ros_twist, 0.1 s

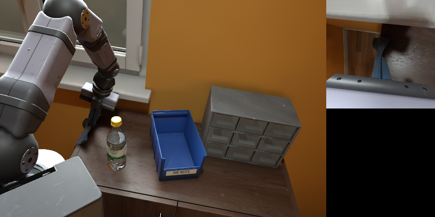R 394 -292 42, 19 20 -96, -68 -69 -27, 2. Camera -328 -14 738, 59 -52 -62, -59 -80 10

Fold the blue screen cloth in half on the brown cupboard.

twist: {linear: {x: -0.028, y: -0.024, z: -0.010}, angular: {x: 0.03, y: -0.03, z: 0.00}}
gripper: {position: 0.000}
